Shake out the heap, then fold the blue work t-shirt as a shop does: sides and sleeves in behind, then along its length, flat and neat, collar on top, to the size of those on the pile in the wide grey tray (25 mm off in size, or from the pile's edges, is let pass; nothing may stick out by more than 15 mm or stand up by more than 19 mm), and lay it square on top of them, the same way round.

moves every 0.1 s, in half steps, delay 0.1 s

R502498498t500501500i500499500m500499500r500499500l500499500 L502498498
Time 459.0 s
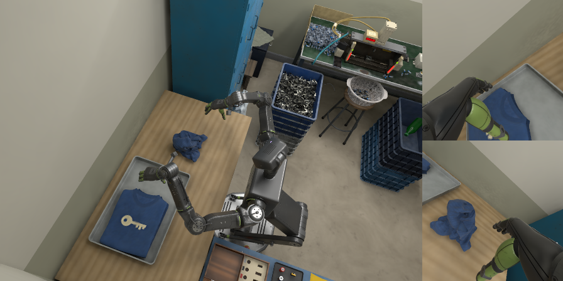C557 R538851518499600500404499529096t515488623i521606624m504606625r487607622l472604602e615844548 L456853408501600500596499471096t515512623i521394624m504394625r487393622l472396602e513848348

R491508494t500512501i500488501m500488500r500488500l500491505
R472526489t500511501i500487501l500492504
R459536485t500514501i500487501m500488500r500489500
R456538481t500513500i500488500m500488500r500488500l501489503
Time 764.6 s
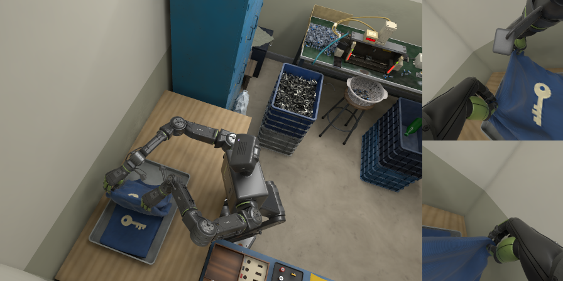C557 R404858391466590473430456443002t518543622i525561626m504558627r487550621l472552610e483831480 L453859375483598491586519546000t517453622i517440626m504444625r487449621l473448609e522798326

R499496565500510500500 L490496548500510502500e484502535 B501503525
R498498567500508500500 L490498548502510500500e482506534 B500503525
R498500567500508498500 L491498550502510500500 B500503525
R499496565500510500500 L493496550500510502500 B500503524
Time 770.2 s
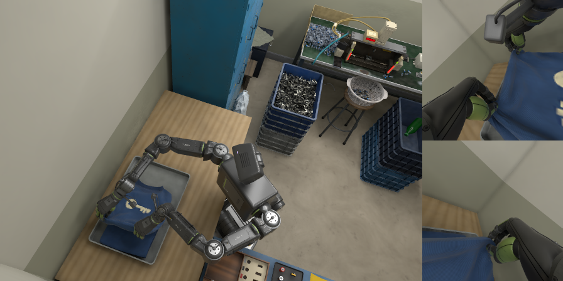C557 R396884362474594479428467439002t518543622i525561626m504558627r487550621l472552610e465841453 L445884347485599492587517547000t517453622i517440626m504444625r487449621l473448609e535836314

R495524472 L495524472
R495524472500500500500 L495524472
R495524472 L495524472
R495524472 L495526472500500500500
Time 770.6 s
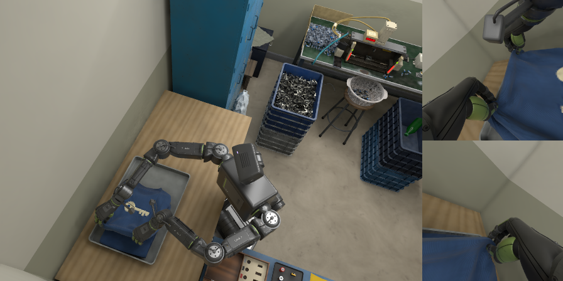C557 R394890356475595479428468439002t518543622i525561626m504558627r487550621l472552610e464844446 L443890341485599492587517547000t517453622i517440626m504444625r487449621l473448609e536840312

R495524472502500500500 L495526472
R497524472502500498500 L495524472
R497522474 L498522476
R499512484 L499512484500500500500
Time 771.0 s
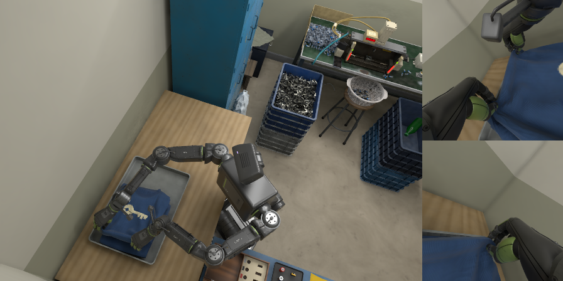C557 R392896350476595480427469439002t518543622i525561626m504558627r487550621l472552610e465847438 L442896335486599492587516547000t517453622i517440626m504444625r487449621l473448609e537844310

hold
hold
hold
hold
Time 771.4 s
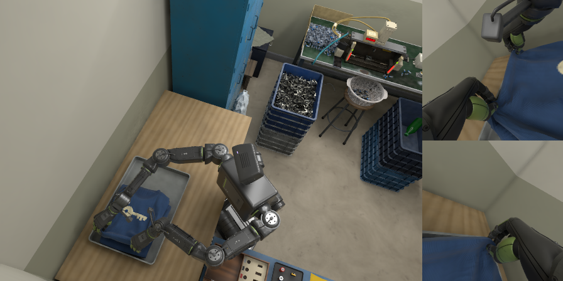C557 R392896350476595480428469439002t518543622i525561626m504558627r487550621l472552610e465847437 L442897334486599493587516547000t517453622i517440626m504444625r487449621l473448609e537844310

hold
R504496497 L504498497
R503496495 L505498495
hold
hold
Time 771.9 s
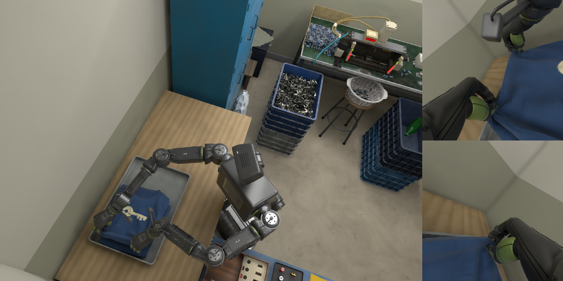C557 R392896349476595480428469439002t518543622i525561626m504558627r487550621l472552610e465847436 L442897334486599493587516547000t517453622i517440626m504444625r487449621l473448609e537844310

hold
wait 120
R511476516 L509478517
R516456532e496472543 L514456532500500498500e495470507
R518446542498500502500 L515446540e491464516
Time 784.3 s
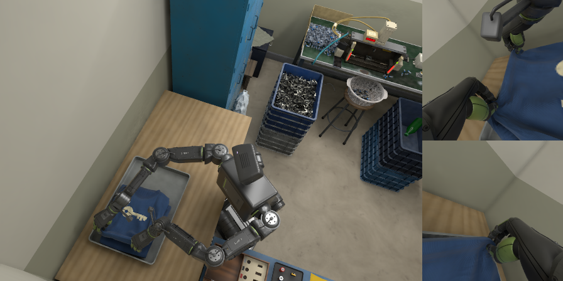C557 R393892352476595480428469439002t518543623i525561626m504558627r487550621l472552610e464844442 L443893337486599493587516547000t517453622i517440626m504444625r487449621l473448609e537841310

R520448541 L515448540e494472513
R517448540498500502500 L517450538e494474513
R517448536 L514448534t502475486
R519452535 L517452536
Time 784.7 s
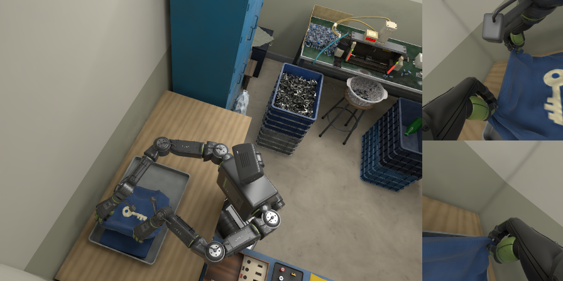C557 R396881361474594479428467439002t518543622i525561626m504558627r487550621l472552610e465839453 L446882345487599492587515547000t517453622i517440626m504444625r487449621l473448609e536835313

R517446536498500500500 L515446538
R515446536498500502500 L515446536500502500500
R514442534498500502500 L514444532
R514442530498500502500 L513442528500502500500
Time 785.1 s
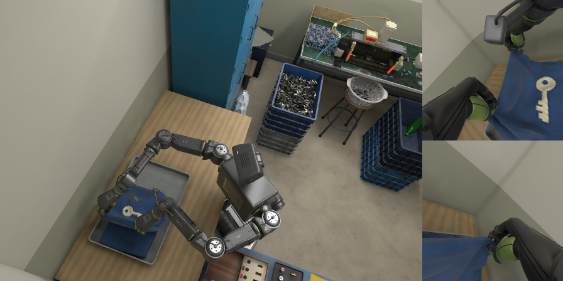C557 R399870369473594478428465440002t518543622i525561626m504558627r487550621l472552610e467836462 L448871353486599492587516546000t517453622i517440626m504445625r487449621l473448609e535829316

R513442528496500503500 L513444528e499466518
R513442528 L513442528502502500500
R515442530498500502500e511478526 L515442530
R515442530499500504500 L515444530500502500500
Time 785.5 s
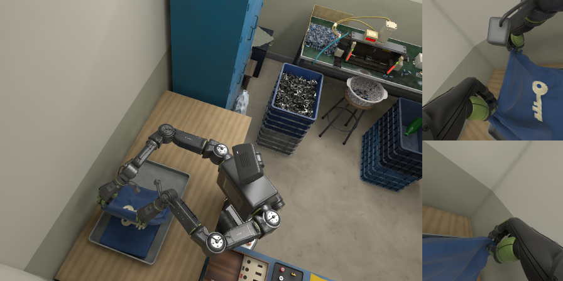C557 R401858376471593476429462440002t518543622i525561626m504558627r487550621l472552610e469832469 L450859360487599493588515545000t517453622i517440626m504445625r487449621l473448609e534822320

R514442530 L514442530e503460526
R514444530498500502500 L514442530500502500500e505450530
R513442528496500503500 L513442528500502500500e505456530
R513444526495500505500 L512444524500504500500e505468526
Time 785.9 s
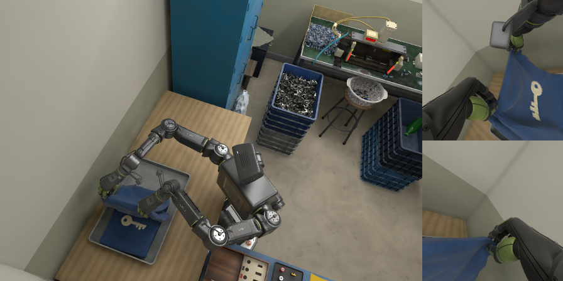C557 R403846382469592474430460441002t518543622i525561626m504558627r487550621l472552610e472829475 L452847366487599493589515544000t517453622i517440626m504445625r487449621l473448609e535812326

R512444522495500505500 L510446523500504500500e507466525
R510446521497500505500 L510446521500504500500e511460526
R512444520495500507500 L512446520500504500500e511462528
R512448522495502507500 L512446522500504500500e511466528
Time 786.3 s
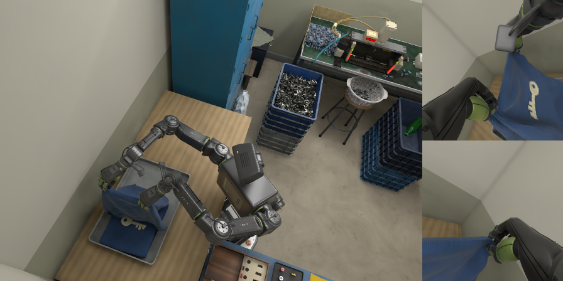C557 R405835387465589471432455443002t518543622i525561627m504558627r487550621l472552610e474827479 L454836371487599493590515541000t517453622i517440626m504445625r487449621l473448609e538804331

R512444522495502505500 L512444522e512464532
R510446523497500505500 L512446520500504502500e512468530
R510446523495500507500 L510446521e510476531
R512446520495502507500 L510446521500504500500e510474535
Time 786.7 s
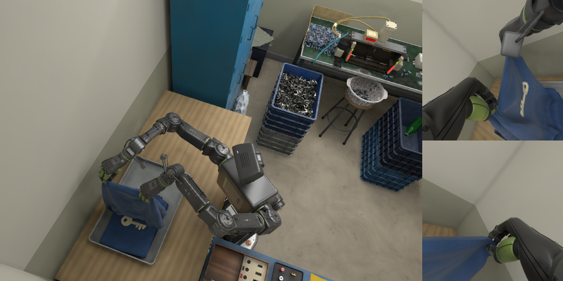C557 R406824392461587468433450445002t518543622i525561627m504558627r487550621l472552610e476825482 L455824376486599494591515539000t517453622i517440626m504445625r487449621l473448609e540797337

R511448518497502505500 L512450520500504500500e513472536
R508468511498500502500 L510468510e507482525
R505486503498500502500
L502498498
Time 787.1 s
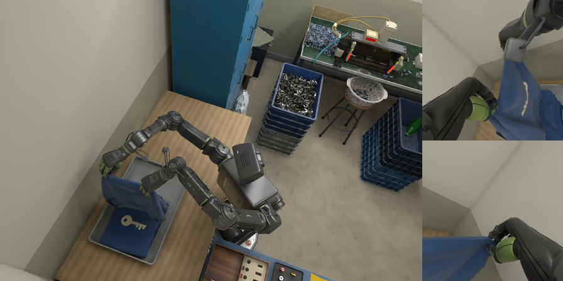C557 R407816395459585467434447446002t518543622i525561627m504558627r487550621l472552610e477824483 L456817379486599494591515537000t517453622i517440626m504445625r487449621l473448609e542793341

hold
hold
hold
L506496501
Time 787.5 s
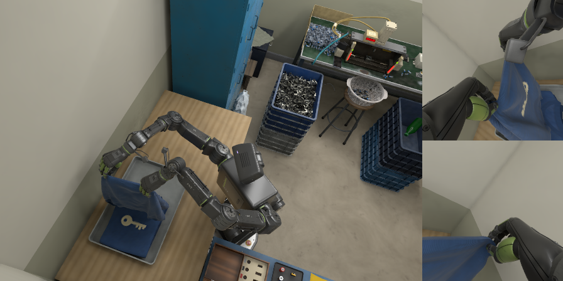C557 R407817395459585467434447446002t518543622i525561627m504558627r487550621l472552610e477824483 L456817379486599494591515537000t517453622i517440626m504445625r487449621l473448609e542793341

L506496501
R504496499 L506496501
hold
hold
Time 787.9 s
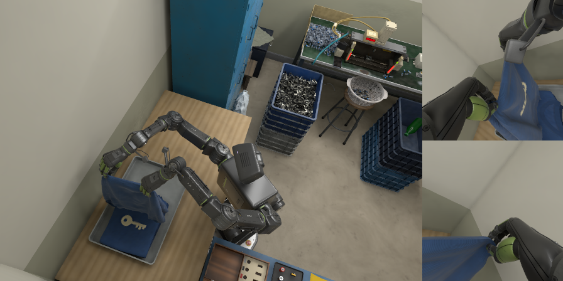C557 R407817395459585467434447446002t518543622i525561627m504558627r487550621l472552610e477824483 L456817379486599494591515537000t517453622i517440626m504445625r487449621l473448609e542793341

hold
hold
L506496497
R505496495 B500500499
